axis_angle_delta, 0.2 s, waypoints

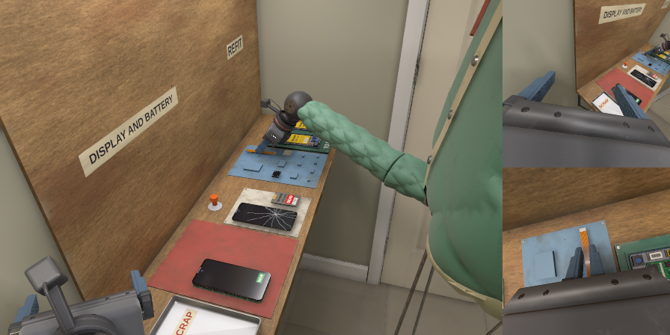R 661 -571 16, 62 5 -79, 9 -100 0, 12. L 534 234 283, 71 -59 -38, -67 -73 -13, 110. Base. Camera 192 428 665, 38 -75 -55, -91 -42 -6

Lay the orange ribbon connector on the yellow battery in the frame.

right position: 0.0 0.1 0.0; rotation: -0.26 -0.05 -0.97 0.4; gripper: 1.0
left position: 0.0 0.0 0.0; rotation: -0.74 -0.67 0.02 0.1
base: 0.0 0.1 0.0
